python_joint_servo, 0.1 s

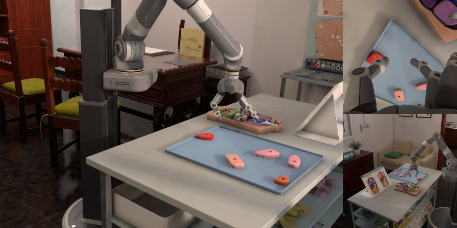R joints 45 37 39 112 -46 50 -7, 546 -117 917, 0 1 -100, 99 13 0, 56, tips 0 -41 176, 30 125 157, 0 39 178, -30 122 160. Torso joints 784. Base. Camera 596 -1759 1450, -17 93 -31, 98 19 4
arm.servo_j([0.792, 0.643, 0.677, 1.959, -0.804, 0.864, -0.130])
arm.gripper.move(0.056)
arm.move_thumb(0.000, -0.041, 0.176)
arm.move_index(0.030, 0.125, 0.157)
arm.move_middle(0.000, 0.039, 0.178)
arm.move_ring(-0.030, 0.122, 0.160)
torso.move(0.784)
base.move(0.000, 0.000, 0.000)

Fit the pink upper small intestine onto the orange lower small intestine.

arm.servo_j([0.819, 0.668, 0.598, 1.870, -0.765, 0.891, -0.056])
arm.gripper.move(0.057)
arm.move_index(0.030, 0.124, 0.157)
arm.move_ring(-0.030, 0.126, 0.156)
